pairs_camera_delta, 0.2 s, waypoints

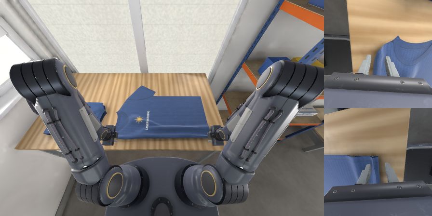R 313 191 739, 0 35 94, 0 94 -35, 36. L -302 190 739, 0 35 94, 0 -94 35, 36. Base. Head 0 54. Camera 754, 0 -58 -81

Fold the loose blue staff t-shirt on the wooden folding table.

R: position x=+0 y=-13 z=-15 rotation rx=+0.1 ry=+0.0 rz=+0.0 grip=+4 | L: position x=+0 y=-12 z=-15 rotation rx=+0.5 ry=+0.0 rz=+0.0 grip=+4 | base forward=+0 left=+0 turn_left=+0.0 | head pan=-0.1 tilt=+0.0
